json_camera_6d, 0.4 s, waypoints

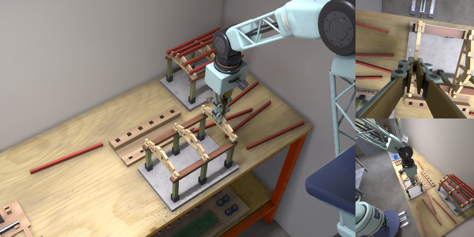R 154 -14 1559, -2 66 75, -80 43 -41, 7. Base. Camera 1379, 3 -66 -75
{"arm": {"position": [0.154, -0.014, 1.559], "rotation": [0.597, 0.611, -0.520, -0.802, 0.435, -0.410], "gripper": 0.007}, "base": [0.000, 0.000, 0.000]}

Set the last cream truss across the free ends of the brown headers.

{"arm": {"position": [0.153, -0.011, 1.562], "rotation": [0.594, 0.613, -0.520, -0.804, 0.434, -0.406], "gripper": 0.001}, "base": [0.000, 0.000, 0.000]}
